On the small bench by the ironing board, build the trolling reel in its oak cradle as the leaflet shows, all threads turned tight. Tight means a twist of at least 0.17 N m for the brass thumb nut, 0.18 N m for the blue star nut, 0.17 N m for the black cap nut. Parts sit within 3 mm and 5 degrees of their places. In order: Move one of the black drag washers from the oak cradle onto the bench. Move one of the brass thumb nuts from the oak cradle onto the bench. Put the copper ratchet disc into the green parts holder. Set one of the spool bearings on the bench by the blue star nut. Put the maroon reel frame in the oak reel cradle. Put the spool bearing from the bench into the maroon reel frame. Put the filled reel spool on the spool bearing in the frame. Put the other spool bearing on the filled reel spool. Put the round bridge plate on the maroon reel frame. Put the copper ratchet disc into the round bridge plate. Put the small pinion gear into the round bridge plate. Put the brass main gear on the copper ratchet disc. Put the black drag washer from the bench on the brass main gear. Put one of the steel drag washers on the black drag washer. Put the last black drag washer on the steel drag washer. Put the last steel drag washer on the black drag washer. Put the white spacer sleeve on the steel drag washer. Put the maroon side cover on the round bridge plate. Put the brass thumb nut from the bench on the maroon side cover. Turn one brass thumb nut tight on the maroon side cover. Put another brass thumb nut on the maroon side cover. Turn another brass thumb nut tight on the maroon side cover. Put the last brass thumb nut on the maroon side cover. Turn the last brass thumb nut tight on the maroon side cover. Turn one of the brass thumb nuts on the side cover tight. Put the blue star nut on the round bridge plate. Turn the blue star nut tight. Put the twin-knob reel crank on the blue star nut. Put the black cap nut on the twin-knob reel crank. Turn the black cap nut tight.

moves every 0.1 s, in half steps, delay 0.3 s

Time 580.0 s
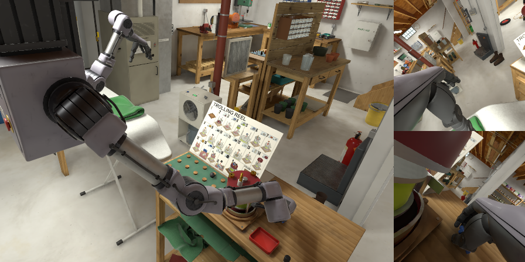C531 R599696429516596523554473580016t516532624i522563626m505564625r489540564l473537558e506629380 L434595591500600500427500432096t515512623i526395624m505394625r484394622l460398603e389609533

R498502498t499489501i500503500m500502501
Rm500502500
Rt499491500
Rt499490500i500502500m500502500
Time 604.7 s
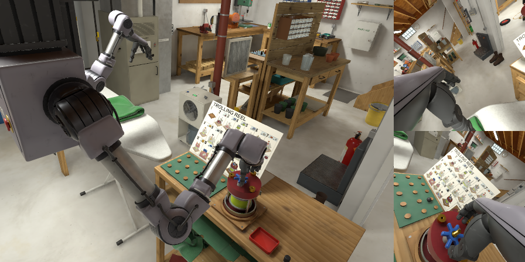C531 R557654434500600500531500595060t513510624i524585626m505585625r489540566l473538559e495637361 L434595591500600500427500432096t515512623i526395624m505394625r484394622l460398603e389609533

R508498547500492500500t502502501
R521500539500492500500t502503501
R535500526500490500500t501505501
R543500513500490500500
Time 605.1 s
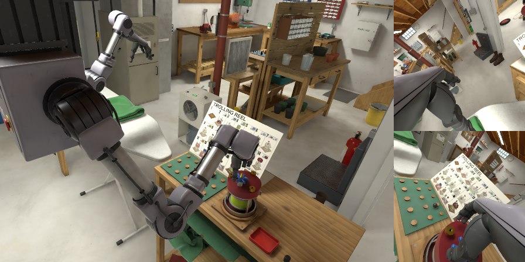C531 R551654442500600500523500597064t514505624i524585626m505585625r489540566l473538559e492641371 L434595591500600500427500432096t515512623i526395624m505394625r484394622l460398603e389609533

R544498495500490500500t499505500
R539500479500492498500
R528500463500492498500
R513500457500490500500t498500500
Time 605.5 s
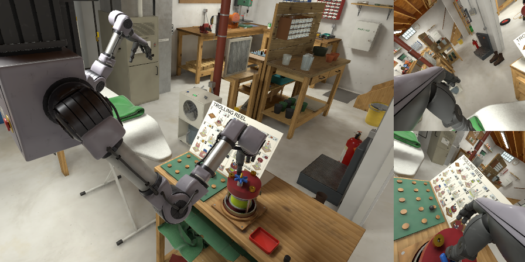C531 R557654448499600500517500599062t517508625i524585626m505585625r489540566l473538559e496638381 L434595591500600500427500432096t515512623i526395624m505394625r484394622l460398603e389609533

R496500454500490500500t498498500
R480502457500490500500t498497500
R466504465500490500500t499496500
R456502477500490500500t500496499
